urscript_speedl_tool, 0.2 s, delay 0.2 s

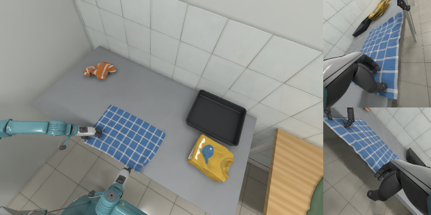R -137 870 34, -4 100 -7, 38 8 92, 45, tips 15 17 124, 21 77 125, 4 76 125. L -346 896 265, 0 100 0, -95 0 -31, 43, tips 15 -18 124, 21 -75 125, 4 -76 126. Base. Camera 1692, 6 88 47, 100 -7 0

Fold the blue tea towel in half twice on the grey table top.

speedl(in_tool([0.003, 0.062, -0.001, -0.31, 0.02, -0.26]), a=5) # right
rq_move(135) # right
set_thumb([0.000, 0.000, 0.000]) # right
set_index([0.000, 0.000, 0.000]) # right
set_middle([0.000, 0.000, 0.000]) # right
speedl(in_tool([0.000, 0.000, 0.000, 0.00, 0.00, 0.00]), a=5) # left
rq_move(140) # left
set_thumb([0.000, 0.000, 0.000]) # left
set_index([0.000, 0.000, 0.000]) # left
set_middle([0.000, 0.000, 0.000]) # left
set_base([0.000, 0.000, 0.00])
